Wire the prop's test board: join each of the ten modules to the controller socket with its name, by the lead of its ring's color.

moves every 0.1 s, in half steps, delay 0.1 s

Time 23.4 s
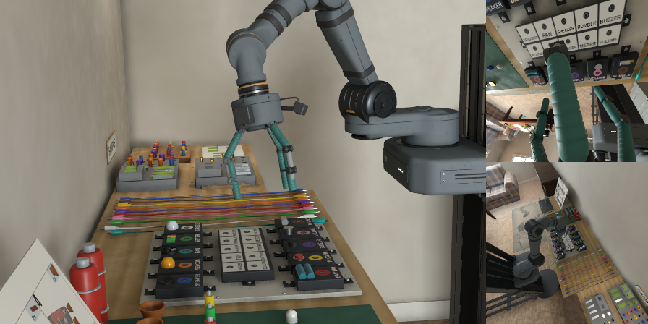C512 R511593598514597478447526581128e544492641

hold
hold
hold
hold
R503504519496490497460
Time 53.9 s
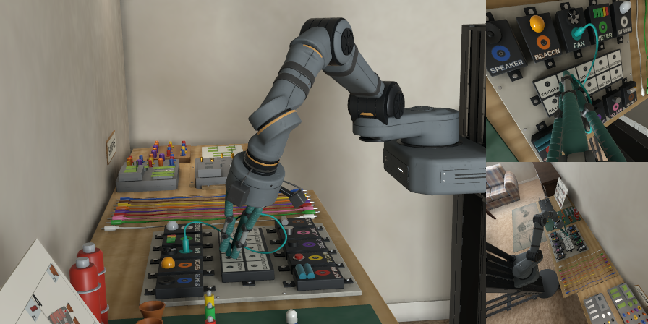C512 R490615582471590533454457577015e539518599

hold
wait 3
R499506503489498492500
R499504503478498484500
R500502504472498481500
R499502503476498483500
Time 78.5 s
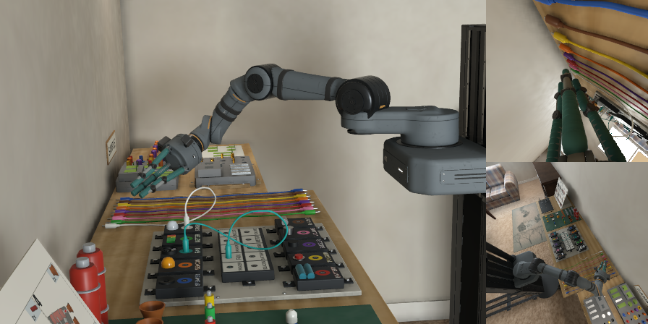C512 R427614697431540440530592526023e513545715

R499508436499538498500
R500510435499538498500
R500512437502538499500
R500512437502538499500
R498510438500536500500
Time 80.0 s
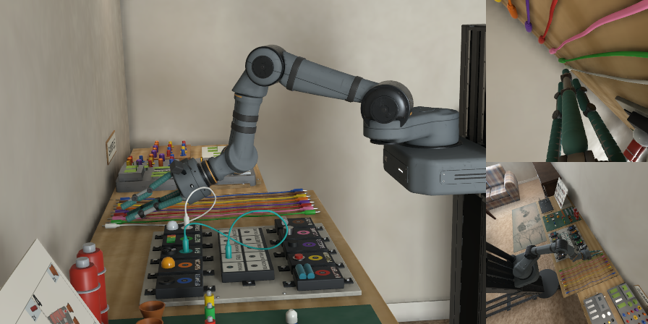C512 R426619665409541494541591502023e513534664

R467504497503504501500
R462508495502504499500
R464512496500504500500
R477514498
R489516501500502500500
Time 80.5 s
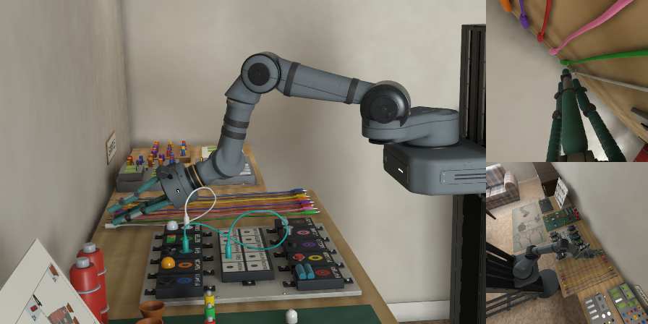C512 R418622664409541497541591502023e509538661

R497514499
R500510500500500500477
R500506500
R500506500
R499506498
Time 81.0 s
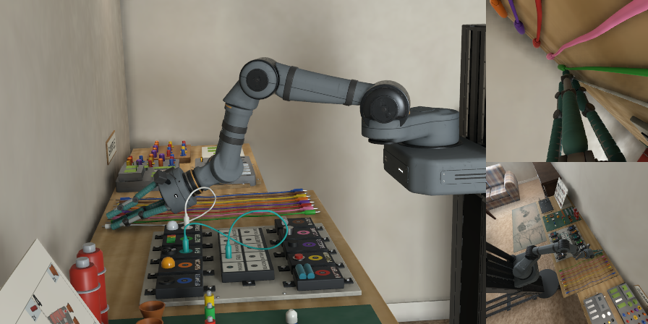C512 R417624665409540497540591501016e509541661

R499506498
hold
hold
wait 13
R503476496500500496500
R506442495500500491500
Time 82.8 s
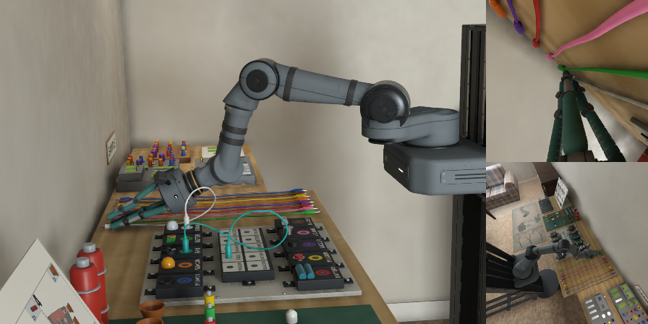C512 R417624665409541497541591501015e509539660

R510412493500498487500
R513402486501494484500
R522406477503488479500
R530418471503482474500
R537440468502476472500
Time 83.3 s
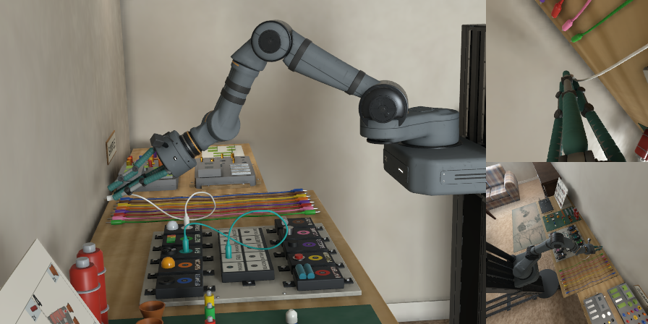C512 R422600660416554492554584505014e520511658

R540464468504472473500
R536480473504474478500
R532488475503476480500
R532492475503476483500
R529492478503478485500
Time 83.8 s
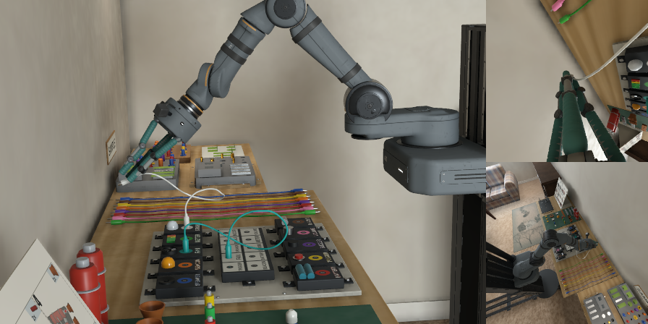C512 R431592652433571478568570523014e525500666

R529492478506480486500
R530492476506480486500
R534492469509476482500
R540490468511472478500
R544490467513472478500
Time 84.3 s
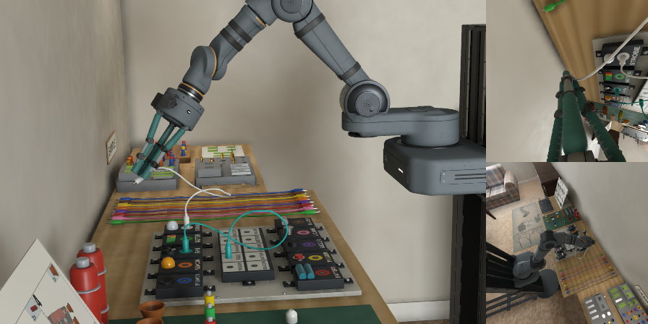C512 R440589644450581471570558542014e527498665

R543488465514472479500
R542490463517470480500
R542492463517468480500
R544496462518470482500
R544498462519470484500
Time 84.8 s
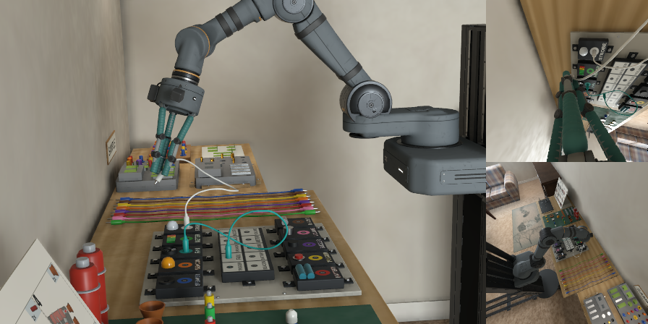C512 R452586635474593473564537568014e526499658

R544498462519470484500
R544498459520470486500
R543502460520470487500
R544504459520470487500
R545504461521470489500
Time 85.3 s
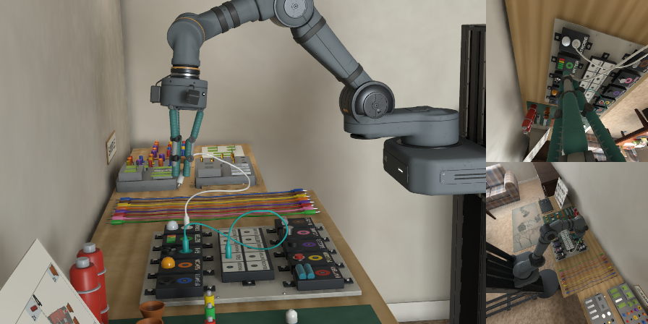C512 R464586624493599487545515588014e525502647

R544506462522470491500
R545508461523470493500
R546510463523472493500
R546510463524472494500
R544508464524470494500
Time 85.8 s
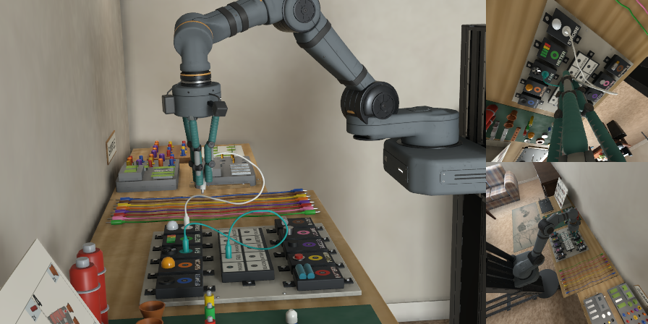C512 R476588614501600508518492598015e528503632

R546508463523470497500
R545510461524472499500
R546510463525472501500
R548518462523472502500
R546540463519474502500
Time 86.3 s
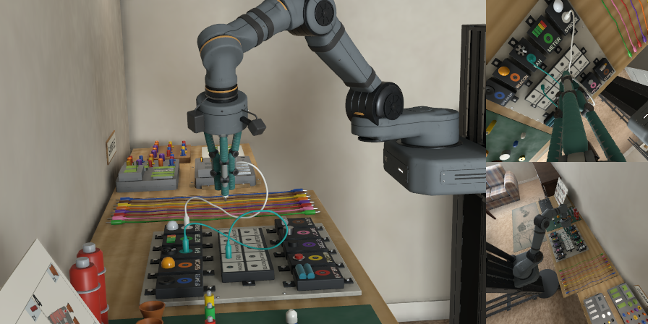C512 R489591603496595531491469595015e536505616

R544562467516480501500
R532566475510490502500
R520560483503496501500
R512544492
R507528496
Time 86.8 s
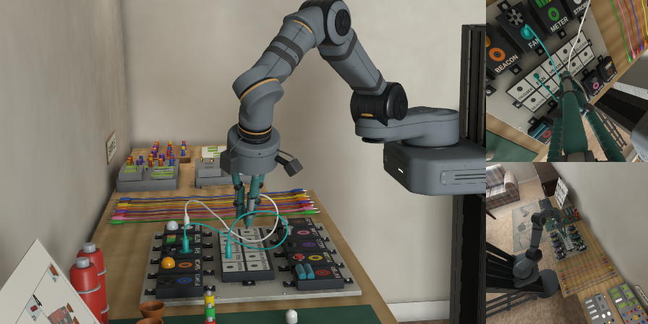C512 R498606596491591540479459589015e538510605

R502514499
hold
R500500500
hold
hold
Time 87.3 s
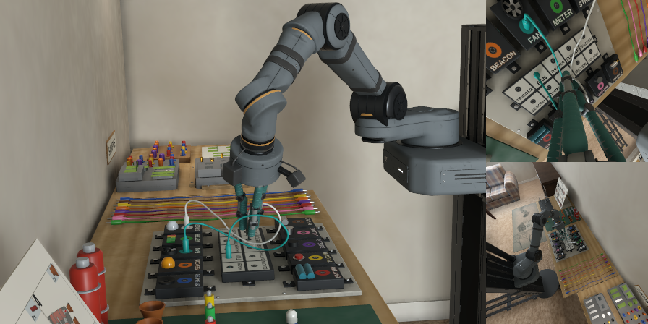C512 R499609596491591539480460589015e538511605

hold
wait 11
R501512497503500501500
R503522496505500502500
R503520496
R501512497
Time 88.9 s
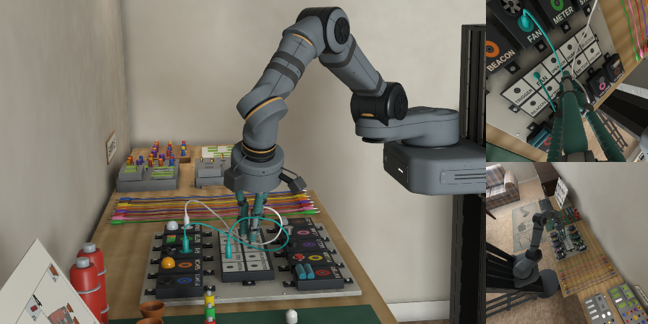C512 R499613595490590542480457588015e537513603

R500508500
R500508500
R500508500
R500508500
R500508500
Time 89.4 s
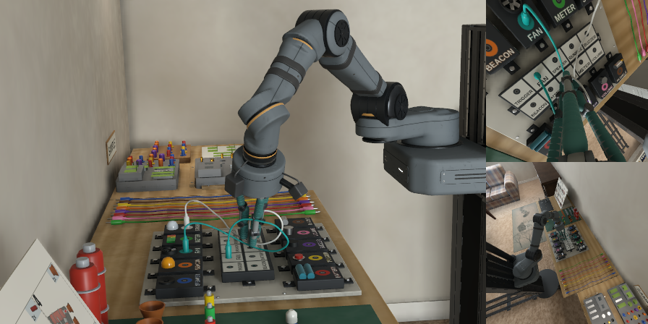C512 R499614595490590542480457588015e537514602

hold
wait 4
R501510502
R501516502
R501520502
R501522502
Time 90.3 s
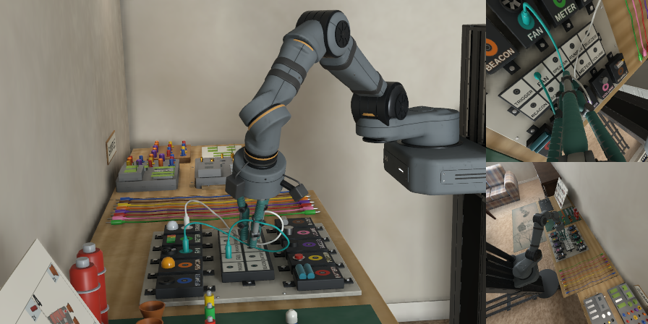C512 R499615595489590542480457588015e537515601

hold
hold
hold
hold
R498502501
R498490501
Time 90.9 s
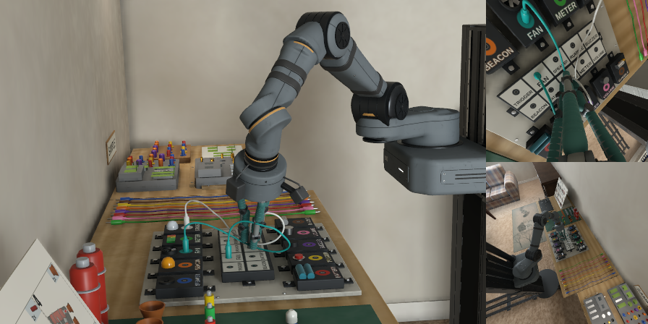C512 R500616595490590542480457588015e537515602

R498478501
R500468500
R502464499
R502476499
R500496500
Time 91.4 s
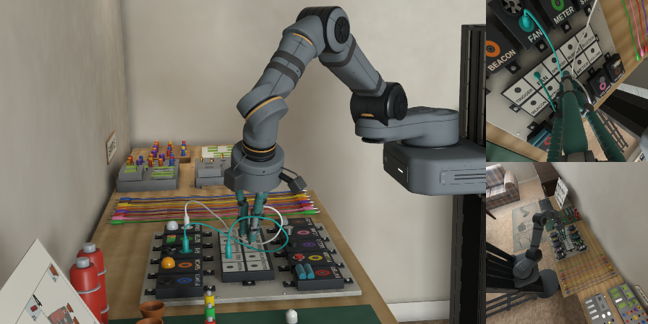C512 R499610595490591541480458588015e538512603

hold
hold
hold
R500500500
hold
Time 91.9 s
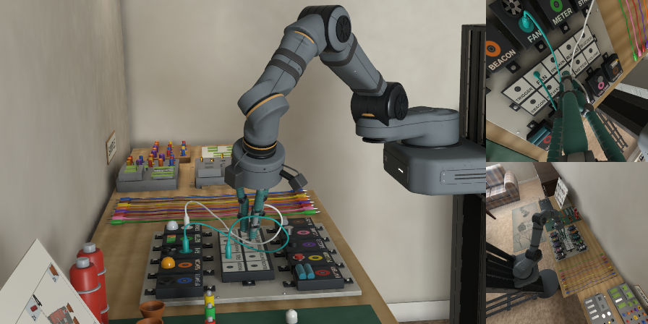C512 R499610595490590542480457588015e538512603

hold
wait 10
R510506497501500502500
R519512497502500504500
R516514496
R510512497
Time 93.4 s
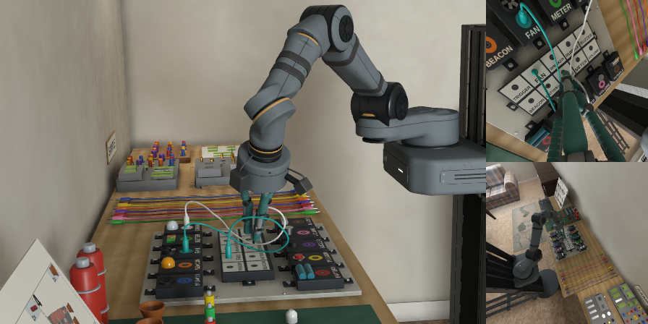C512 R502612595488590542481456588015e540512602

R504508500500500500500
hold
R487500502
R475500504
R467502506
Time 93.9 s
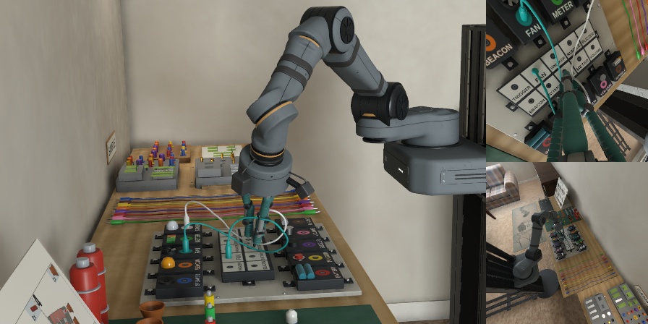C512 R500613595489590542481456588015e538513602

R462502506
R464500505
R471500504
R483498502
R497498499
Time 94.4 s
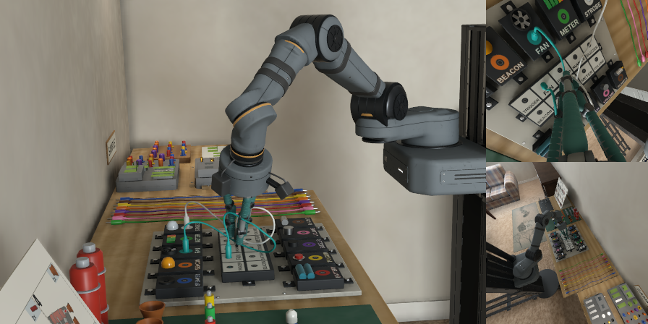C512 R492613596489590542481456588015e534517603

R517498498
R533498494
R534498496
R528498497
R515500499
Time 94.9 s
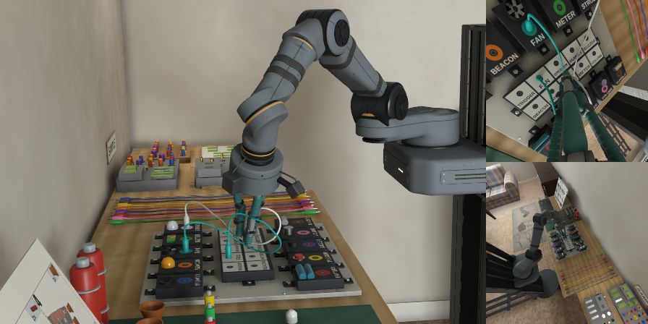C512 R499613595488590542481456588015e538513602

R506502499
R502504499
R500504500
R500506500
R500508500
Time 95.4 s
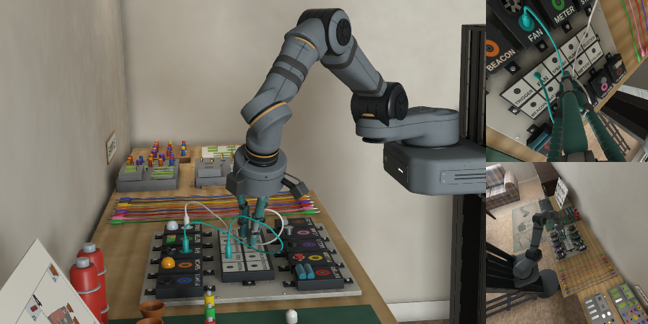C512 R499614595488590542481456588015e538514602

R500510500
R500510500
hold
hold
hold
hold
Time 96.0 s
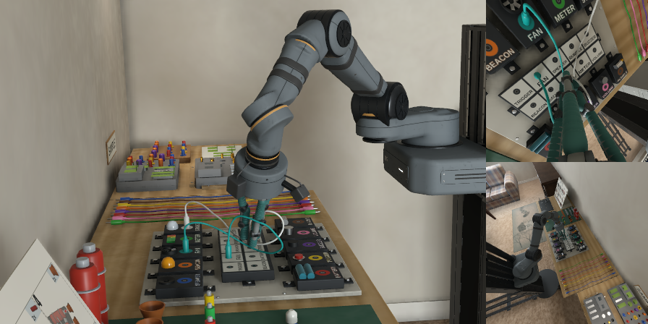C512 R499614595488590543481456588015e538514601

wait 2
R499506503487500497500
R499506503477500494500
R499504503471500492500
R499504503476500492500
hold
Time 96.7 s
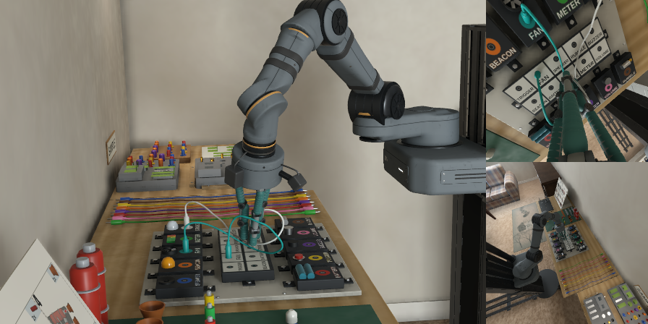C512 R499614596492596525479473594015e537508612

R502506499502500499500
R501510497
R502516499
R500520500
R500522500
